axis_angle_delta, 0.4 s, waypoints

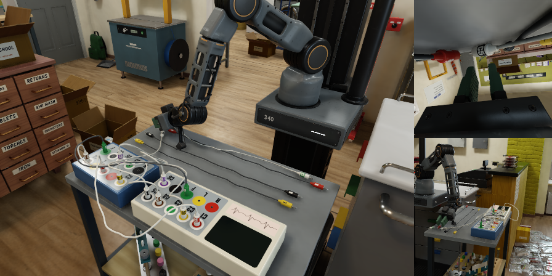R 387 -377 888, -8 -88 -46, 100 -9 0, 21. Base. Camera 1004 283 1372, -69 -50 -53, -59 81 1

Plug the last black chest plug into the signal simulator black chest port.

position: 0.8 1.5 -0.1; rotation: -0.01 -0.01 -1.00 25.6
